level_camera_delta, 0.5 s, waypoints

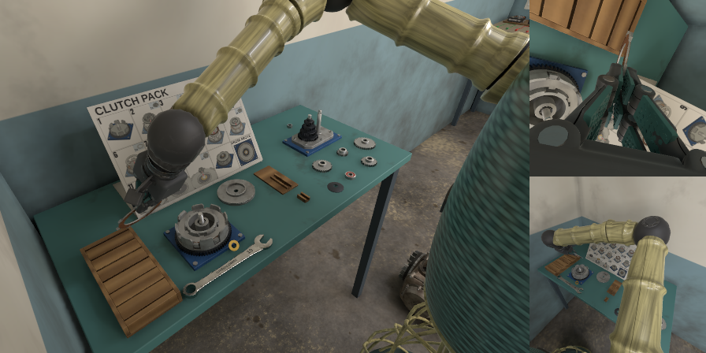R -249 444 504, -48 82 30, -63 -56 54, 3. Base. Camera 597, 0 60 80, 100 1 0

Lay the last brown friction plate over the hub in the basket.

R623543511545480558497 B500500500
